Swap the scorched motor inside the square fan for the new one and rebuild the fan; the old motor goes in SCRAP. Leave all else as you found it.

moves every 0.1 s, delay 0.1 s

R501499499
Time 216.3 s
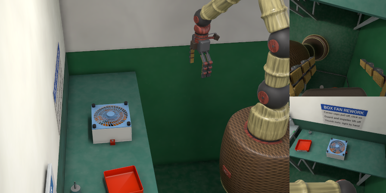C536 R567775689501600500461500592132e610638621

B501496500
B505485500
B511471500
R499500503 B515458500
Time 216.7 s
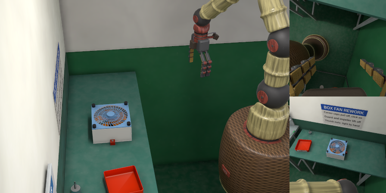C536 R564774692500600500461500592132e605638625

B518448500
B520443500
B521442500
B519447500
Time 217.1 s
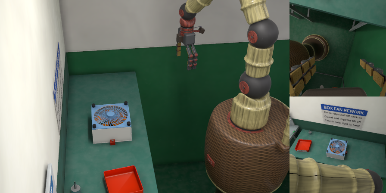C536 R547775711501600500461501592132e590638643

B516455500
B512468500
B507482500
hold
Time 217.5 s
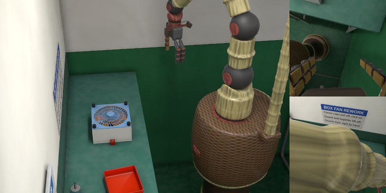C536 R536775722501600499461501592132e580638653

hold
hold
hold
hold
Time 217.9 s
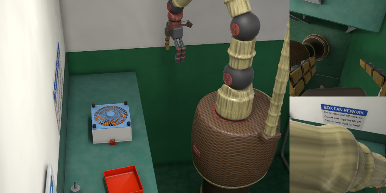C536 R537774722501600500461500592132e580638654

hold
hold
hold
R501498498500500500460
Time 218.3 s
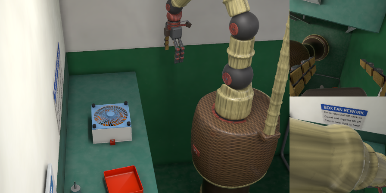C536 R537775722501600500461501592132e580638654

R498499497500500500460
R492499491500501500460
R485499483500502500500
R476498474500504500460
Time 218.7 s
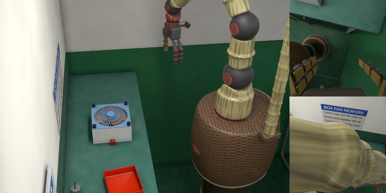C536 R533775719501600500463501593120e579638652

R469498467500505501460
R463498461500505501460
R460498458500505501460
R458498457499505501460
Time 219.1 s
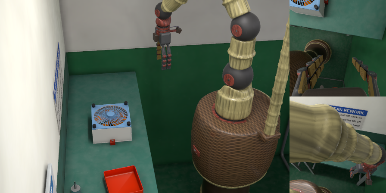C536 R519775704501600501470500595084e575638647

R458499457499506501460
R457500456499506501460
R457503456499506501463
R458510456499506502500
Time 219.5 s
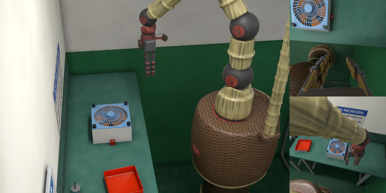C536 R501776686501600501478500597047e568639643

R459519457499506502500
R460525459499505501500
R464529463499505501500
R471527471499504502500
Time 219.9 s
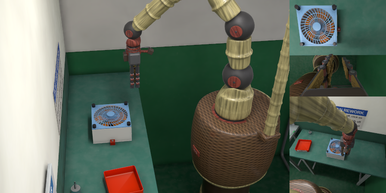C536 R484786670501600500485500599029e555644641

R480522479499503502500
R489513487
R495506493
R499500498500500501500
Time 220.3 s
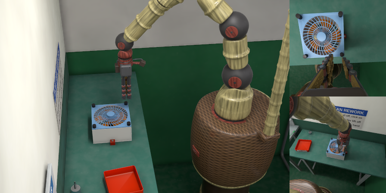C536 R478793664500600500488500599029e548648641

hold
R501498500
hold
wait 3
R502497499
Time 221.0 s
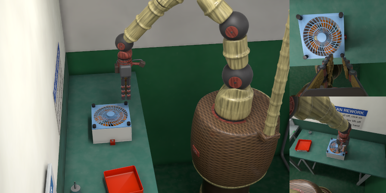C536 R478793664500600500488500599029e548648641

hold
R502497499
R502498500
hold
R501499501
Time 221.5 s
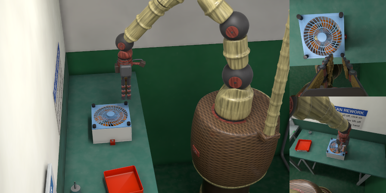C536 R478792664500600500488500599029e548648640

R501501503
R501505507
R501510511
R500516512
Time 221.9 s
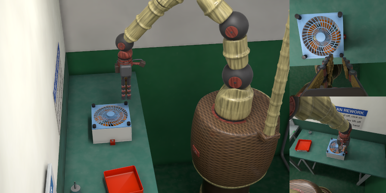C536 R478794666500600500488500599029e546649642

R501521508501500500500
R501522504
R501519500
R501514499500500500479
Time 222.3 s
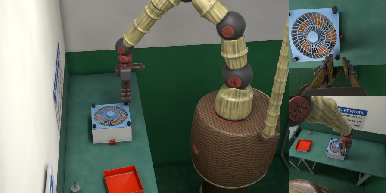C536 R478803669500600500488500599029e541654645

R502508499
R502504500
hold
hold
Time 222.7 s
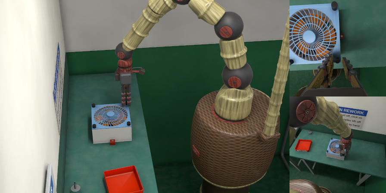C536 R478807669501600500488500599025e539655646

hold
hold
hold
hold
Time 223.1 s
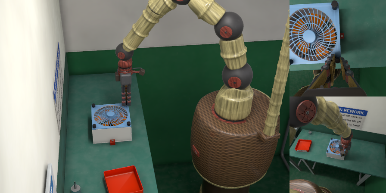C536 R478807669501600500488500599016e539655646

R501496500
R501494500
R501488500
R501481500
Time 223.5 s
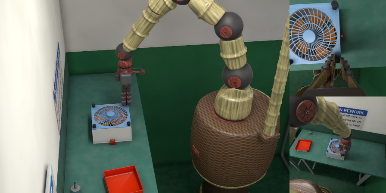C536 R478807669501600500488500599015e540655645

R501474500
R502479500
R500484504
R499491510
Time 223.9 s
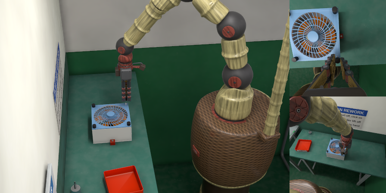C536 R478799669500600500488500599015e544651644

R498500520
R498509528
R499521531
R498530529
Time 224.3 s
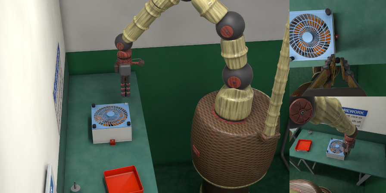C536 R477800678501600500488500599015e541655650

R499538519
R500542509
R501542502
R502539499
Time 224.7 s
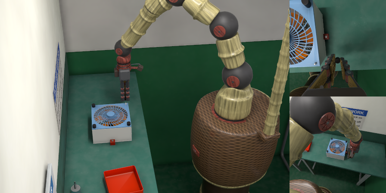C536 R476817685501600500488501599015e532665657

R501530499
R502521499
R502511500
R501504500501500501511
